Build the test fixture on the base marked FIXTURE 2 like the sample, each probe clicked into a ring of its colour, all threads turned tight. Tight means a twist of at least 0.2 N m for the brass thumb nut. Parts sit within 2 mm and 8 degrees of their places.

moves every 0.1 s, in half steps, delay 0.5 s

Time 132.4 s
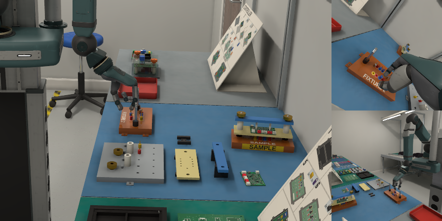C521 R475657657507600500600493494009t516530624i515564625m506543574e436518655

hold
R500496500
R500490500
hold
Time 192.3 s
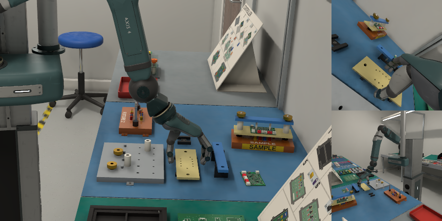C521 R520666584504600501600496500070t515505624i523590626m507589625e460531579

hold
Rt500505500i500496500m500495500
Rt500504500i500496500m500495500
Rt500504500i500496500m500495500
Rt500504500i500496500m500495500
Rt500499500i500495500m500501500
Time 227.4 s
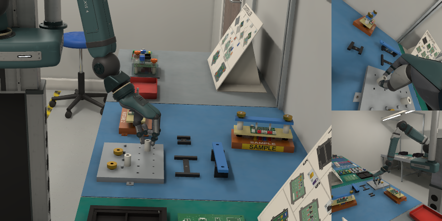C521 R493660601506600497589494456005t515532625i516560626m506544574e436526625

R490440553500490500500m500500497
R489444574500486500500
R489454590500482500500m500500497
R486464598499480502500
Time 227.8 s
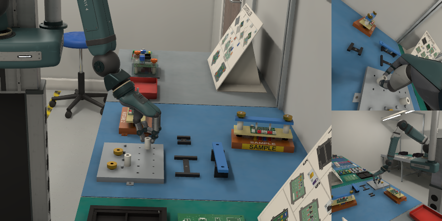C521 R493657602506600497589494456003t515533624i516560625m506544571e435525626

R486470600501478502500m500500497
R487474604502478501500
R487478604502478501500m500501498
R486482606502476501500
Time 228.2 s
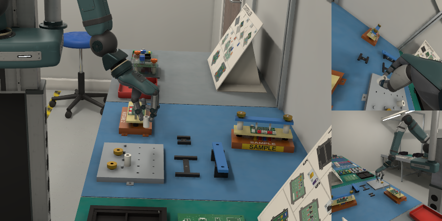C521 R491645614506600497593493464003t515533624i516560625m506544567e429515633

R486486608500474500500
R486488608500474500500
R488490608502474501500
R486496608502474501500
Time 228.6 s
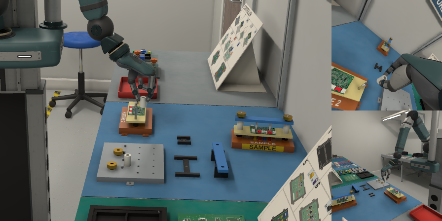C521 R488639635506600498598493479003t515533624i516560625m506544564e423508644

R486502600502476501500
R491512572502484501500
R496518540502492501500
R499514518
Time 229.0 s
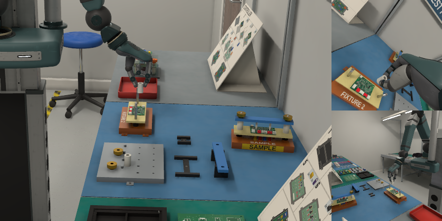C521 R486636657507600499600493499004t515533624i516560625m506545563e419504654

hold
hold
R497500503500498500500
hold
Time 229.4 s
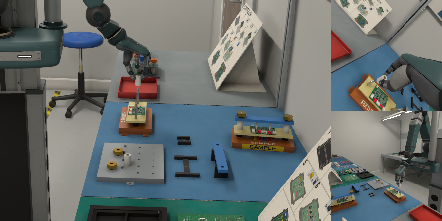C521 R483638674506600500599494513004t515533624i516560625m506545563e420505662

R500502500
R500506500
R500514500
R500520500
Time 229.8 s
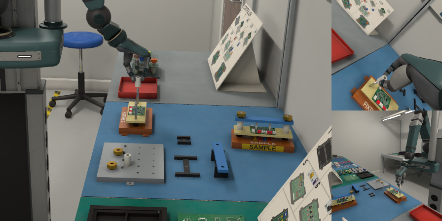C521 R483638675506600501599494514004t515533624i516560625m506545563e421505663

R500520500
R498518499
R498516499
R500510500
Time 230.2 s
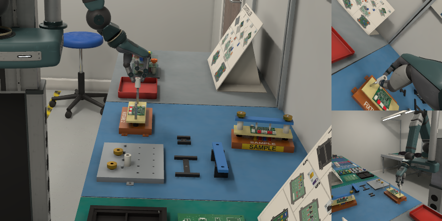C521 R483639675506600501599494514004t515533624i516560625m506545563e421506663

hold
hold
hold
R500514500
